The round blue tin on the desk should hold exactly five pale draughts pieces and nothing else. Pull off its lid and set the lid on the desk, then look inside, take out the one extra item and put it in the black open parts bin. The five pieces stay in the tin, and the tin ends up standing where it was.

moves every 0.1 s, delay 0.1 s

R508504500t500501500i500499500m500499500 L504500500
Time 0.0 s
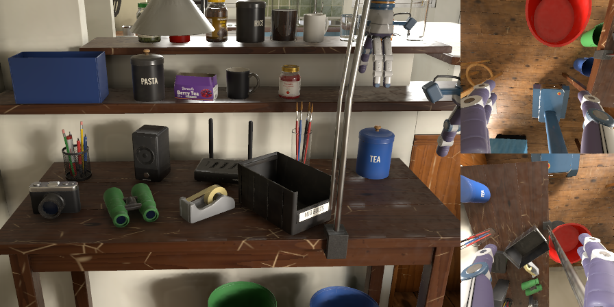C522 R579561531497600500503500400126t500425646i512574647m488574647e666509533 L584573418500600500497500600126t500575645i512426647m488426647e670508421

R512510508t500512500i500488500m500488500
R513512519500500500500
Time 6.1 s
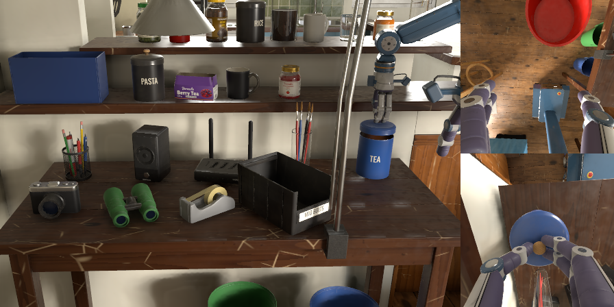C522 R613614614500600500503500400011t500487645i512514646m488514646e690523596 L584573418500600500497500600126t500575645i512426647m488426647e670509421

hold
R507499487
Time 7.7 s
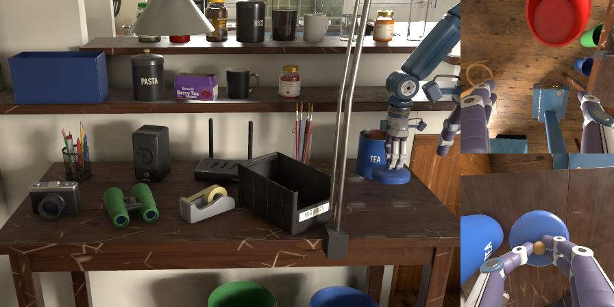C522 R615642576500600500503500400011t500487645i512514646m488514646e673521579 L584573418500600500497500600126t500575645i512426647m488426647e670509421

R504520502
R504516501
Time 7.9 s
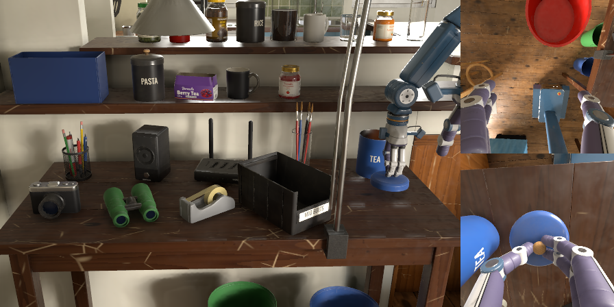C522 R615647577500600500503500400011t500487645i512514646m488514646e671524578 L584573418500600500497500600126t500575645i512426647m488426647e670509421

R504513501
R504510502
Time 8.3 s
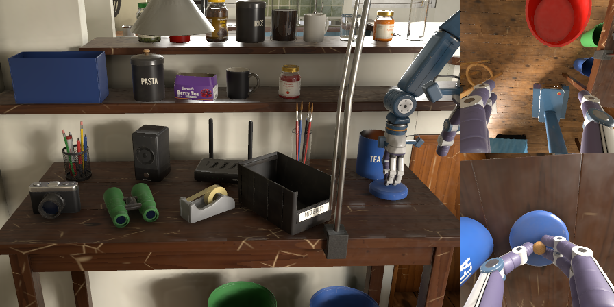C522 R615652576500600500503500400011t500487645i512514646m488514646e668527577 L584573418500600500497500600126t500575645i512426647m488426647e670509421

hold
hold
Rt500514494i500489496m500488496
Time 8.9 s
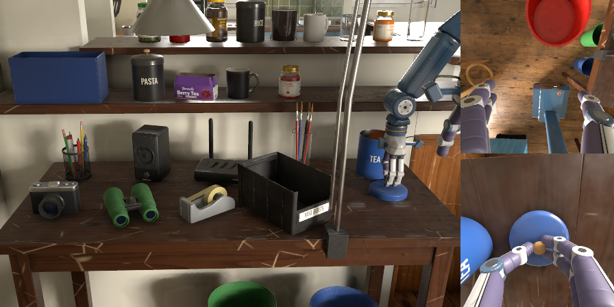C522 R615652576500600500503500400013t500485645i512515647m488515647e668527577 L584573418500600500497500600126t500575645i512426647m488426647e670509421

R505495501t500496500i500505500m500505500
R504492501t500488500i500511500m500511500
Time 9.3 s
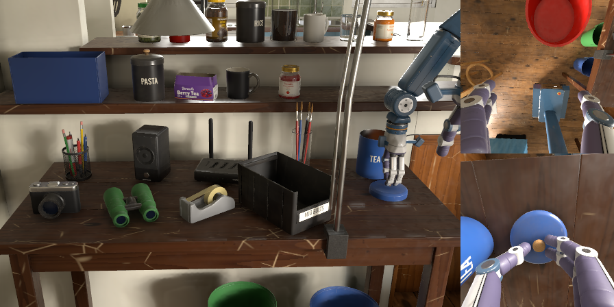C522 R615649576500600500503500400031t500476646i512524647m488524647e670525578 L584573418500600500497500600126t500575645i512426647m488426647e670509421

R504463503t500498500i500501500
R504453505
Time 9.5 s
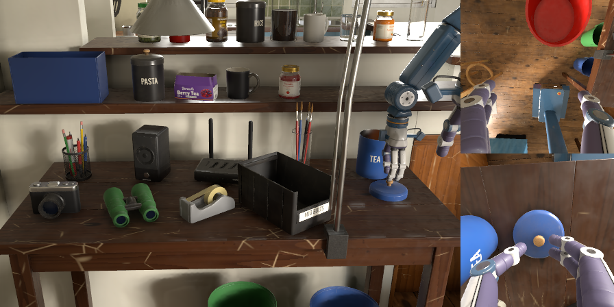C522 R615642576499600500503500400035t500474646i512526647m488526647e674521579 L584573418500600500497500600126t500575645i512426647m488426647e670509421

R505450507
R505452510
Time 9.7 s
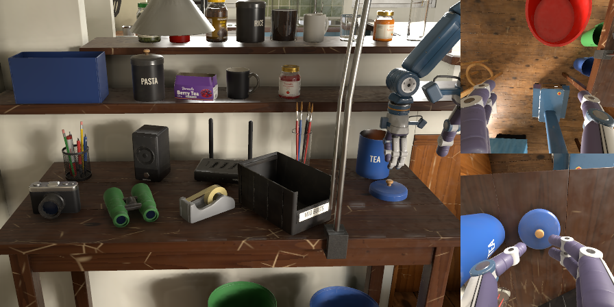C522 R615631577499600500503500400035t500474646i512525647m488526647e679516582 L584573418500600500497500600126t500575645i512426647m488426647e670509421

R504462511
R504473511
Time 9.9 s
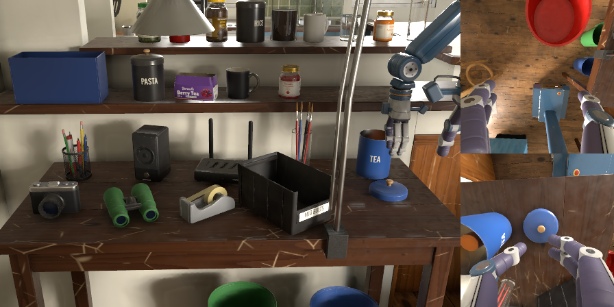C522 R615623579499600500503500400034t500474646i512525647m488526647e684514583 L584573418500600500497500600126t500575645i512426647m488426647e670509421

R504485507
hold
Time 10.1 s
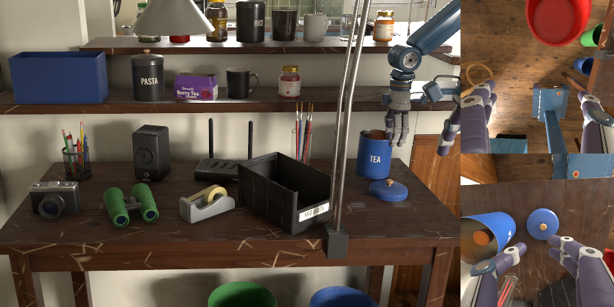C522 R615619581499600500503500400034t500474646i512525647m488526647e686513584 L584573418500600500497500600126t500575645i512426647m488426647e670509421

hold
hold
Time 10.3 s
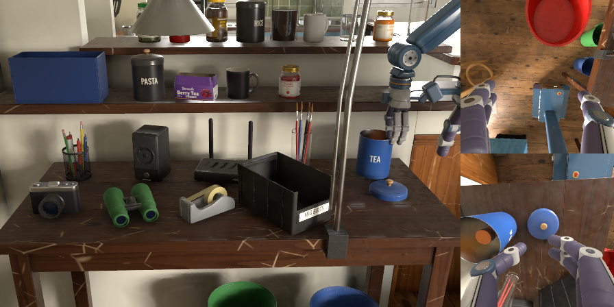C522 R615619581500600500503500400034t500474646i512525647m488526647e686513584 L584573418500600500497500600126t500575645i512426647m488426647e670509421

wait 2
R505499503
hold
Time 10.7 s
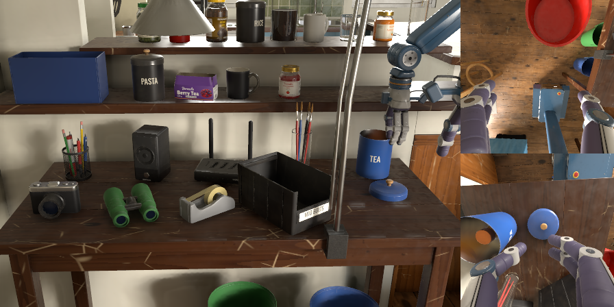C522 R615619581500600500503500400034t500474646i512525647m488526647e686513584 L584573418500600500497500600126t500575645i512426647m488426647e670509421

hold
hold
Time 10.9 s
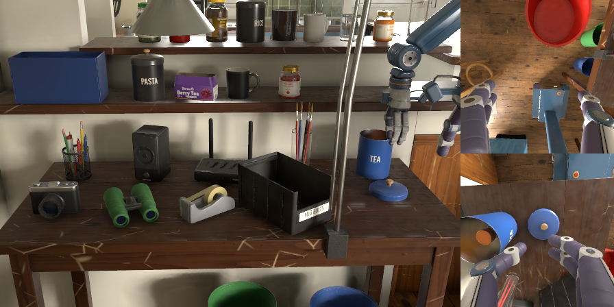C522 R615619581500600500503500400034t500474646i512525647m488526647e686513584 L584573418500600500497500600126t500575645i512426647m488426647e670509421

Rt500503501i500499501m500499501
Rt500519502i500496503m500500505
Rt500540498i500493508m500489507
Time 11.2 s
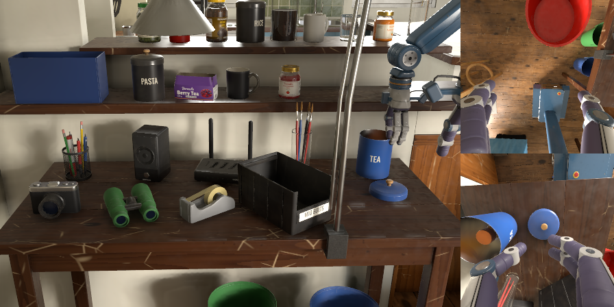C522 R615619581500600500503500400033t500475646i512525647m488525647e686513584 L584573418500600500497500600126t500575645i512426647m488426647e670509421

Rt500556488i500486508m500485507
Rt500548484i500487505m500484504
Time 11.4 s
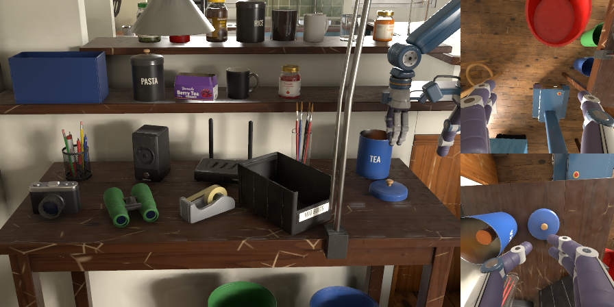C522 R615619581500600500503500400008t500498648i512523652m488523653e686513584 L584573418500600500497500600126t500575645i512426647m488426647e670509421

Ri500490501
Rt500519488i500493500
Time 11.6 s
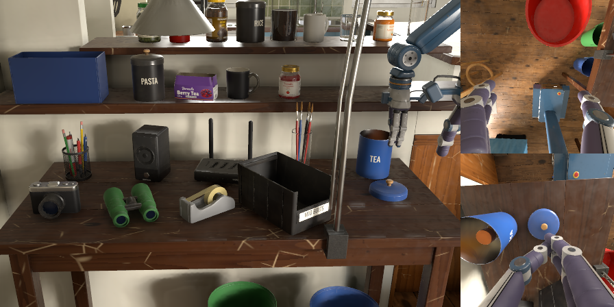C522 R615619581500600500503500400000t500519644i512521657m488521657e686513584 L584573418500600500497500600126t500575645i512426647m488426647e670509421

Rt500516490i500494500
Rt500514490m500488499
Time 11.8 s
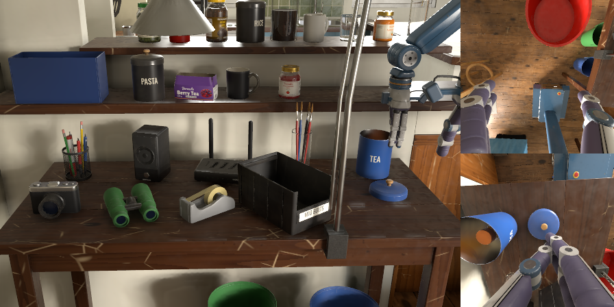C522 R615619581500600500503500400000t500520644i512523657m488522657e686513584 L584573418500600500497500600126t500575645i512426647m488426647e670509421

Rt500489504m500487498
Rt500491503i500491499
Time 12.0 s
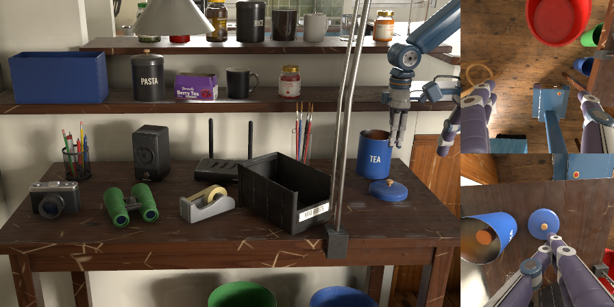C522 R615619581500600500503500400000t500519644i512524658m488523658e686513584 L584573418500600500497500600126t500575645i512426647m488426647e670509421

Rt500485505
Rt500485505i500496499
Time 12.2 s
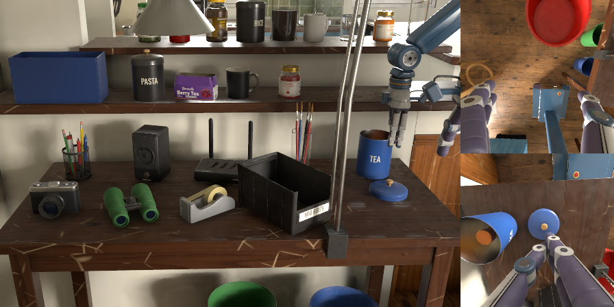C522 R615619581500600500503500400000t500512647i512518657m488515657e686513584 L584573418500600500497500600126t500575645i512426647m488426647e670509421

Rt500485504
Rt500485503
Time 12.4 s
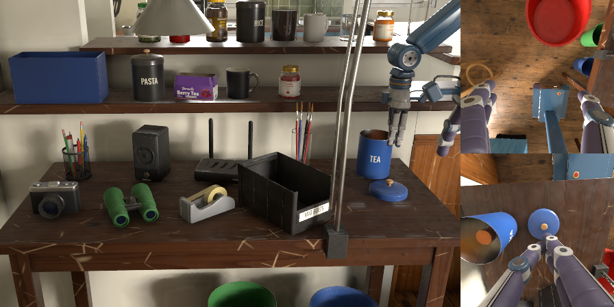C522 R615619581500600500503500400000t500504650i512515657m488511656e686513584 L584573418500600500497500600126t500575645i512426647m488426647e670509421

Rt500485503
Rt500485502
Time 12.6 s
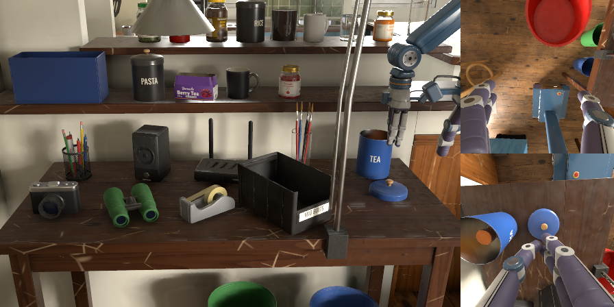C522 R615619581500600500503500400000t500495652i512515656m488510655e686513584 L584573418500600500497500600126t500575645i512426647m488426647e670509421

Rt500485501
Rt500484500
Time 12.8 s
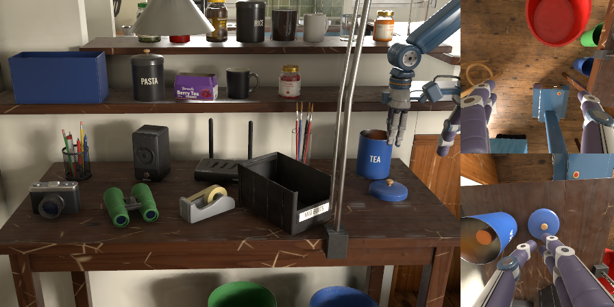C522 R615619581500600500503500400010t500486653i512515656m488510655e686513584 L584573418500600500497500600126t500575645i512426647m488426647e670509421

Rt500486498
Rt500486498
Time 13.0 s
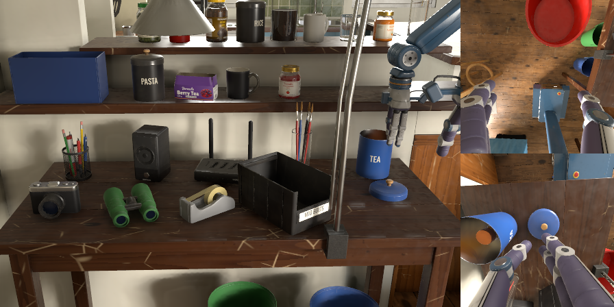C522 R615619581500600500503500400018t500477653i512515656m488510655e686513584 L584573418500600500497500600126t500575645i512426647m488426647e670509421

Rt500485497
R504498508t500485497
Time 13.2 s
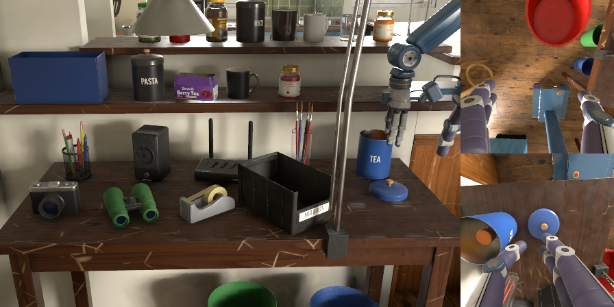C522 R615619581500600500503500400026t500469652i512515656m488510655e686513584 L584573418500600500497500600126t500575645i512426647m488426647e670509421

R504496519t500486496
R504495529t500489496
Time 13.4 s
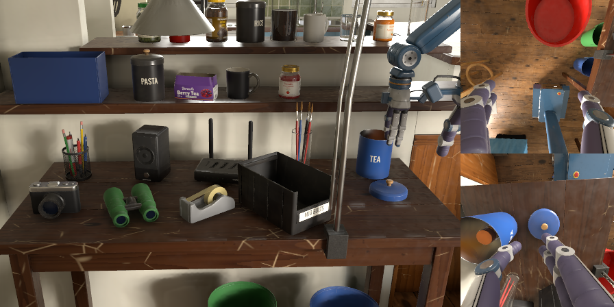C522 R615619583500600500503500400035t500460650i512515656m488510655e687514586 L584573418500600500497500600126t500575645i512426647m488426647e670509421

R504494536t500495497
R504495537500501501500t500501498
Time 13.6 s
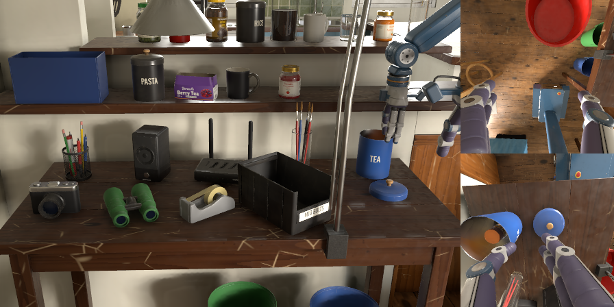C522 R615618587500600500503500400041t500455648i512515656m488510655e688515588 L584573418500600500497500600126t500575645i512426647m488426647e670509421

R504498535499501504500t500505498
R505500531499500506500
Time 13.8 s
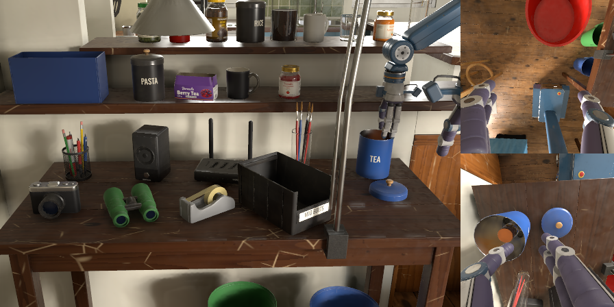C522 R614618595499600499503499400042t500453647i512515656m488509655e690518592 L584573418500600500497500600126t500575645i512426647m488426647e670509421

R506500527499500506500t500501499
R506500521499501504500
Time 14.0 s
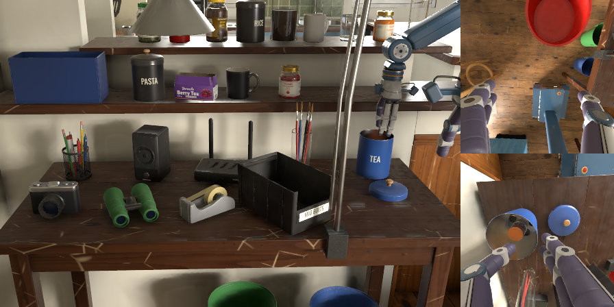C522 R614618602494600498503498400038t500457646i512515656m488509655e694522597 L584573418500600500497500600126t500575645i512426647m488426647e670509421

R506500517499501503500
R506500511500500502500
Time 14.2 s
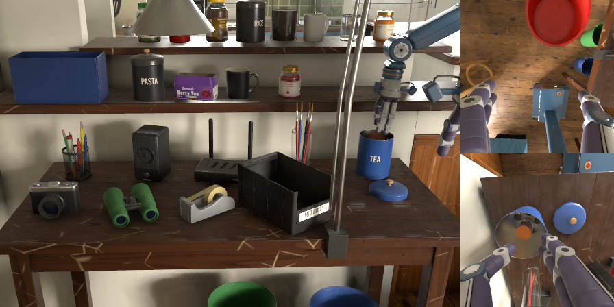C522 R614618606491600497503497400039t500457645i512515656m488509655e697525600 L584573418500600500497500600126t500575645i512426647m488426647e670509421

hold
R507498502
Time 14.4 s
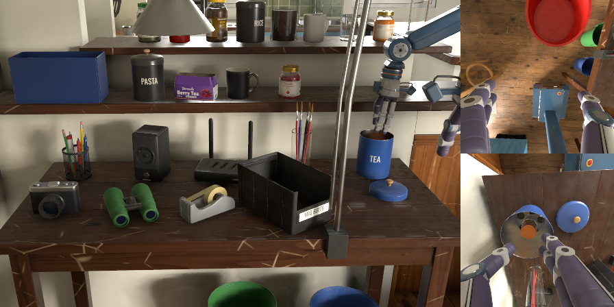C522 R614619609489599497504497400039t500456645i512515656m488509655e698526602 L584573418500600500497500600126t500575645i512426647m488426647e670509421

R507498500500501500500
R507498500
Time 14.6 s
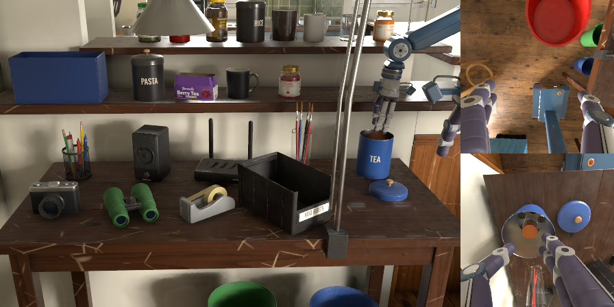C522 R614619609489599497504497400039t500456645i512515656m488509655e698526602 L584573418500600500497500600126t500575645i512426647m488426647e670509421

hold
hold
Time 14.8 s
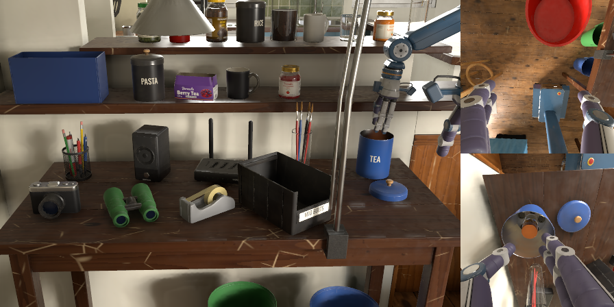C522 R614619609488599497503497400039t500456645i512515656m488509655e699526602 L584573418500600500497500600126t500575645i512426647m488426647e670509421

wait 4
R507497500
hold
hold
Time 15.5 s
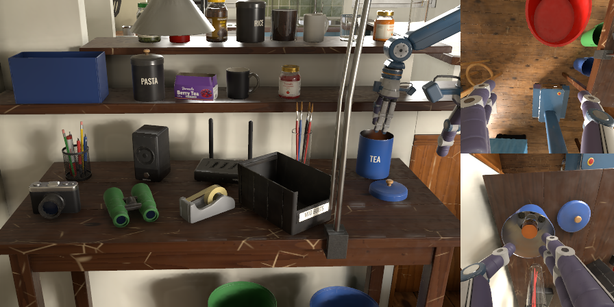C522 R614619609488599497503497400039t500456645i512515656m488509655e699526602 L584573418500600500497500600126t500575645i512426647m488426647e670509421

hold
R505505501500500500500
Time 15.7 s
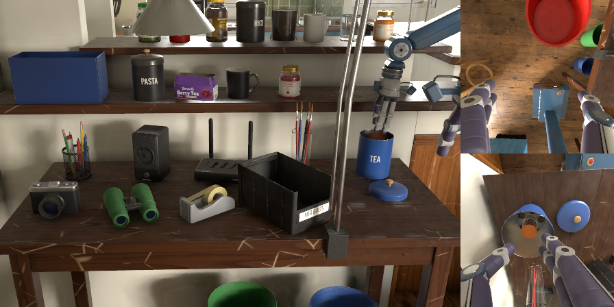C522 R614619609488599497503497400039t500456645i512515656m488509655e699526602 L584573418500600500497500600126t500575645i512426647m488426647e670509421

R504512502
R504517502
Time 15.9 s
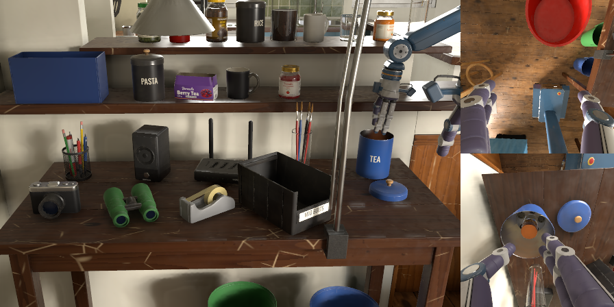C522 R613621609488599497503497400039t500456645i512515656m488509655e697527601 L584573418500600500497500600126t500575645i512426647m488426647e670509421

R504519501
R505519501
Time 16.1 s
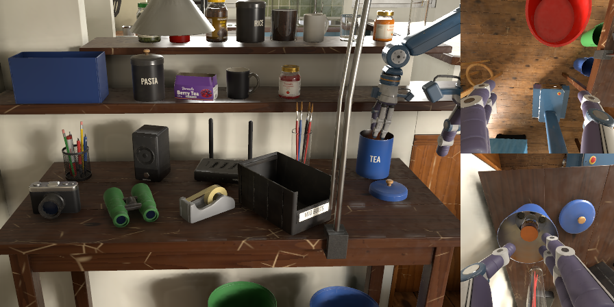C522 R613626609488599497503497400039t500456645i512515656m488509655e694528601 L584573418500600500497500600126t500575645i512426647m488426647e670509421

R506517501500500500500
R507514500
